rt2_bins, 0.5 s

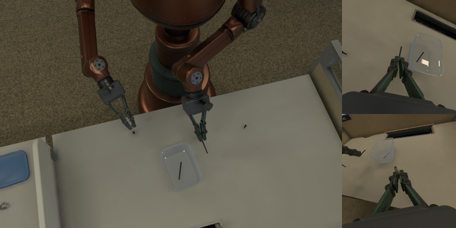R 496 68 101, 35 75 -56, 91 -42 0, 7. L 394 341 102, 41 45 -79, 78 -63 5, 4. Camera 822 474 1338, -33 -21 -92, -51 86 -1

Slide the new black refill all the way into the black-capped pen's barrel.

0 128 128 128 128 128 128 255 177 79 176 64 158 147 255
